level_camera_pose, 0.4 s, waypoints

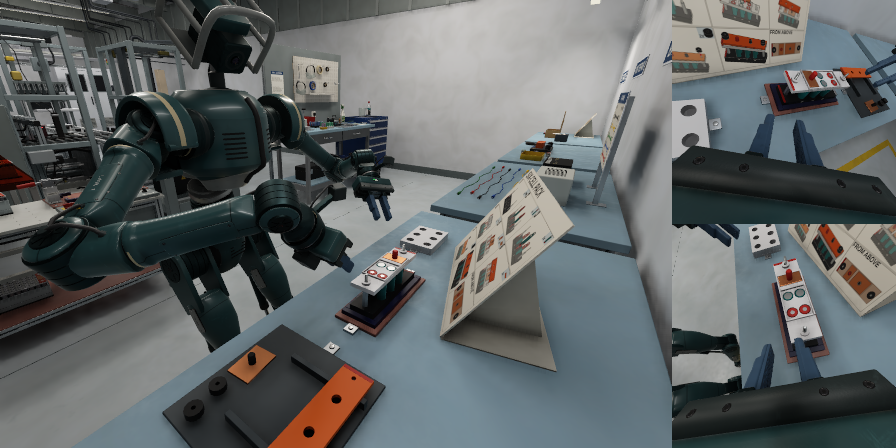R 9 297 522, 43 73 53, 78 -1 -63, 30. L 130 305 801, 22 59 -77, -90 -19 -40, 28. Base. Camera 428, 0 38 92, 100 -1 0
R502574381543573553578499437030 L533576450522559423410481460028 B500500500

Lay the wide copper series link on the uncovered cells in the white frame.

R472577355541573555581499441030
